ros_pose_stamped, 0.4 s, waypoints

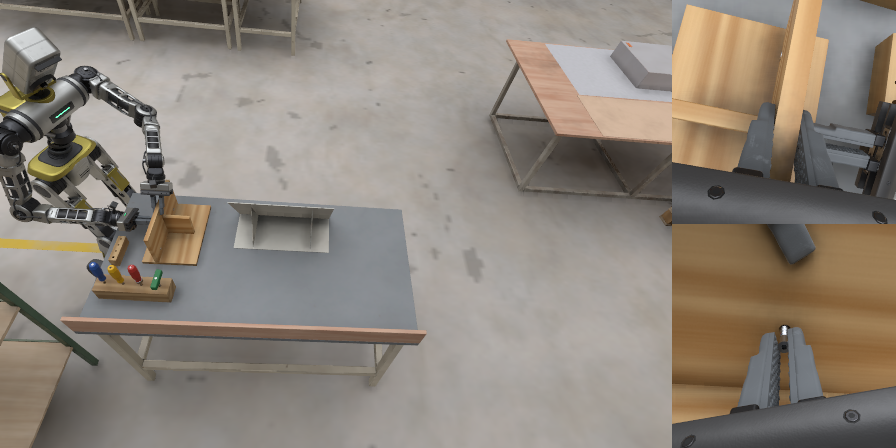R 524 -161 88, 95 32 0, 30 -90 30, 9. L 566 -150 157, 19 -55 -82, -95 -32 0, 16. Base. Camera 1452 -892 1437, -12 60 -79, 94 31 10
right_pose: {position: {x: 0.5244, y: -0.1614, z: 0.0875}, orientation: {x: -0.674, y: -0.219, z: -0.706, w: 0.007}}
right_gripper: {position: 0.0087}
left_pose: {position: {x: 0.5658, y: -0.1500, z: 0.1571}, orientation: {x: 0.773, y: -0.557, z: 0.247, w: 0.176}}
left_gripper: {position: 0.0159}
base: {forward: 0.0000, left: 0.0000, turn_left: 0.000}

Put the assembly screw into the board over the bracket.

right_pose: {position: {x: 0.5279, y: -0.1610, z: 0.0869}, orientation: {x: -0.702, y: -0.086, z: -0.693, w: 0.142}}
right_gripper: {position: 0.0060}
left_pose: {position: {x: 0.5644, y: -0.1507, z: 0.1441}, orientation: {x: 0.774, y: -0.557, z: 0.244, w: 0.174}}
left_gripper: {position: 0.0000}
base: {forward: 0.0001, left: -0.0001, turn_left: 0.000}
